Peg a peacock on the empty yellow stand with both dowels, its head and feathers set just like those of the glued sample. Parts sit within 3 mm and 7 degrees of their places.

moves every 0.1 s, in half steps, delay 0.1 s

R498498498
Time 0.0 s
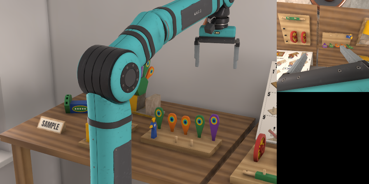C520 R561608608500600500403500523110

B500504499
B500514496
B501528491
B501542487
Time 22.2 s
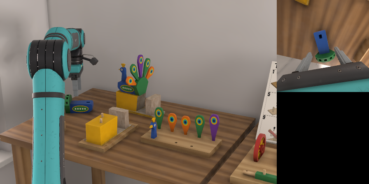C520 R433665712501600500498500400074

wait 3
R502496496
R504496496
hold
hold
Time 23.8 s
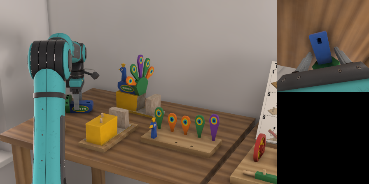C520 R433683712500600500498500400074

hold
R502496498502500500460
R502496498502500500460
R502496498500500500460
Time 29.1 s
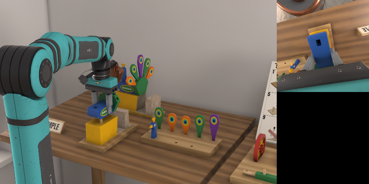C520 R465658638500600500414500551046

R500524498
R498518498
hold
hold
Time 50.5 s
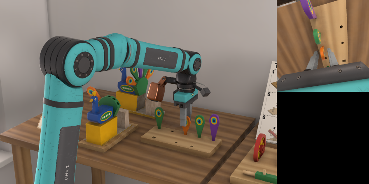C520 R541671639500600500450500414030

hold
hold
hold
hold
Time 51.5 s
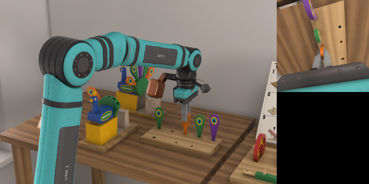C520 R540665639499600501450500414007

R418438489525502541500
R398440487532502551500
R390442486534502555500
R388446486534500557500
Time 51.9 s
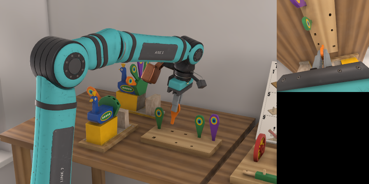C520 R526654637475595516449501414007

R388446486534500557500
R388446486534502557500
R388448488534502555500
R398458491530502549500
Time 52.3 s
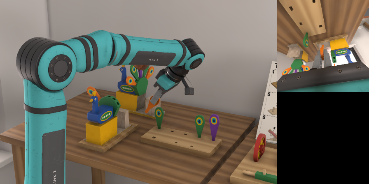C520 R506645635445576534448501415007

R410472497525500541500
R434490504515500527500
R456504509
R476506507
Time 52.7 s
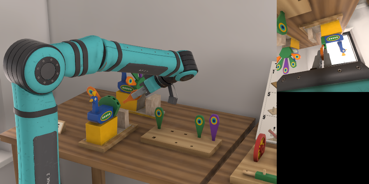C520 R492641634430557544447500415007

hold
hold
hold
R496502502
R490506504
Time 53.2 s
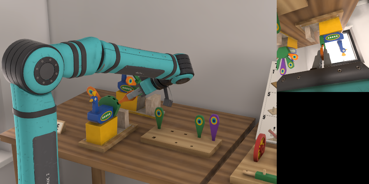C520 R490642635430556544447500415007

R486510508
R482510509
R478512511
R476512513
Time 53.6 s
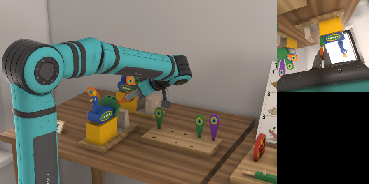C520 R488644637430556544447500415007

R482508509
hold
hold
hold
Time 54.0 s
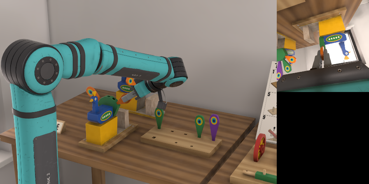C520 R485646638430556544447500415007

R498498498500500500523
hold
hold
hold
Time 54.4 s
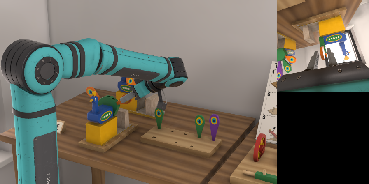C520 R485646638430556544447500415030

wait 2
R510488492
R525478483
R539466473
R549462472498500498500
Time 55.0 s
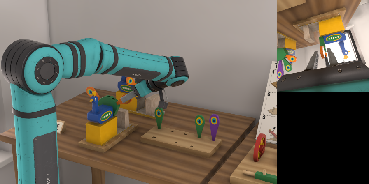C520 R488644637430556544447500415030

R560478488491500484500
R572500512481498469500
R577522536473498455500
R576536550468498449500
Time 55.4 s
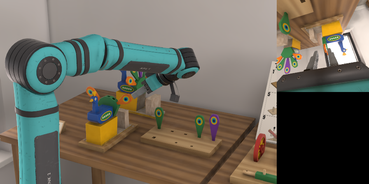C520 R499641636436566539448500415030

R574542554468498445500
R570546556468498443500
R564554556470498445500
R554560552472498451500
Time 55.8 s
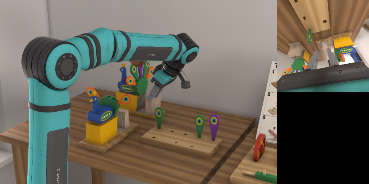C520 R513649646462590523449500414030

R529570537481498467500
R505572522
R488566510
R486552506
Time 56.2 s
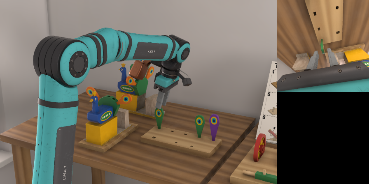C520 R518662652479597512450500413030

R490532504
R494514502
hold
hold
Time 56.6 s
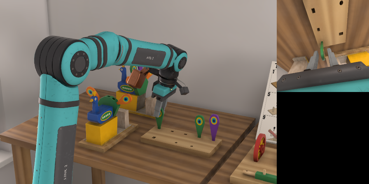C520 R516667653479597512450500413030

hold
R498498498500500500470
hold
hold
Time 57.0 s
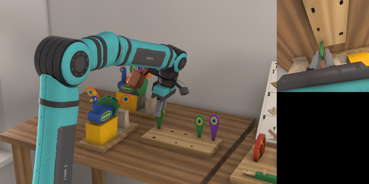C520 R516668653479597512450500413007

hold
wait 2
R500480500
R498462500
R496442500
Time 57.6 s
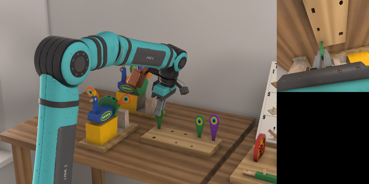C520 R516665653479597512450500413007

R492430500500500498500
R476414501498502496500
R454404503494500492500
R430404504492500488500
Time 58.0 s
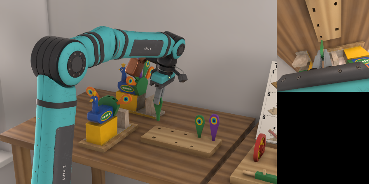C520 R513651653481598511450500414007

R412412505491500484500
R400424507491500482500
R392432507489500480500
R388444508489500480500
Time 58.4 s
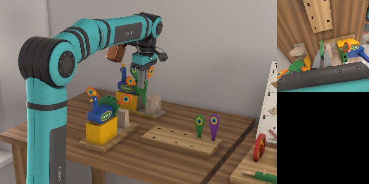C520 R496637655493600505450501414007

R386448508487500480500
R384454508487500480500
R382456508487500480500
R382462504487500478500
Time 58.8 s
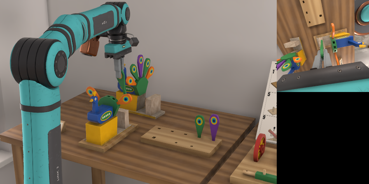C520 R475629656507600497450500414007

R384470502487500478500
R404492497489500480500
R430514494491500484500
R466526489
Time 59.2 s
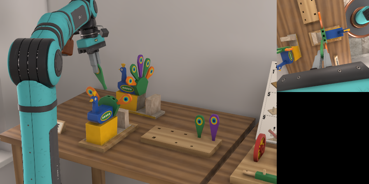C520 R458627656520597489450501414007

R492526490
R506518492
hold
hold
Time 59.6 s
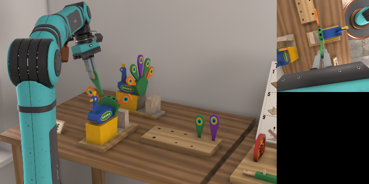C520 R457631655521597488450501414007

hold
hold
hold
R502498496
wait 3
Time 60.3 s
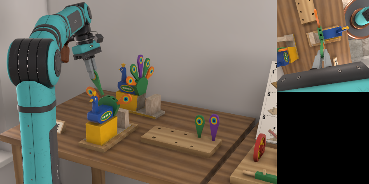C520 R457631655521597488450501414007

R504502496498502500500
R506504494
R506508494
R506510494
R508514492
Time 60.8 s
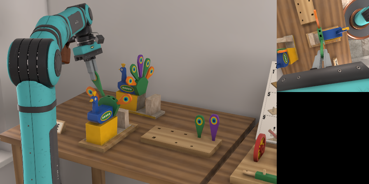C520 R458632655521597487449500414007

R510516492
R512518492
R510518492
R508512494
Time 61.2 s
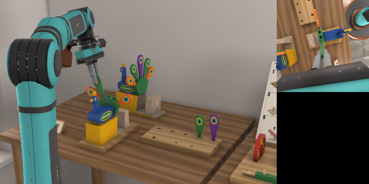C520 R460636654521597487449500414007

hold
hold
hold
R500500498500500500523
hold
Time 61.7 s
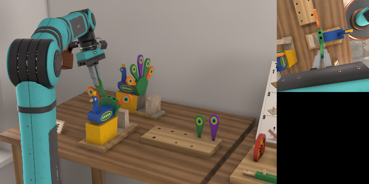C520 R460636653521597487449500414010

hold
hold
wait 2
R496480500
R492458502
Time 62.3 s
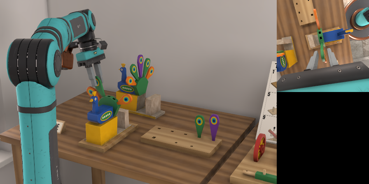C520 R460637653521597487449500414030

R488436506
R492428506
R526438497502500502500
R568456486504500504500
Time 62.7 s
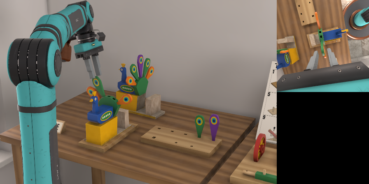C520 R459626655521597487449500414030

R605480473506500506500
R621502468506500508500
R627520466504500508500
R627528466504500508500
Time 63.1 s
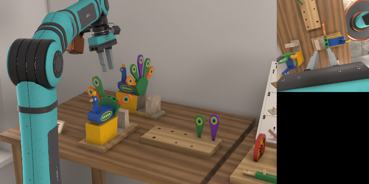C520 R477623651516598490449500414030

R627532466504500506500
R625532466506500506500
R625536464506500506500
R625538466506500506500
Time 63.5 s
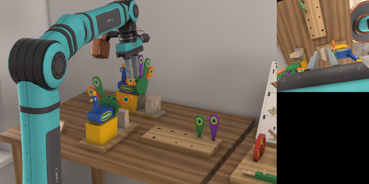C520 R499629645511599493449500414030

R625540466504500506500
R623540466504500506500
R621542466504500506500
R621544466506500506500
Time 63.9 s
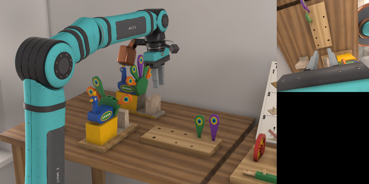C520 R522637640506600496449500414030

R619550468506498504500
R615556470504500504500
R605566471504500504500
R589576475502500504500
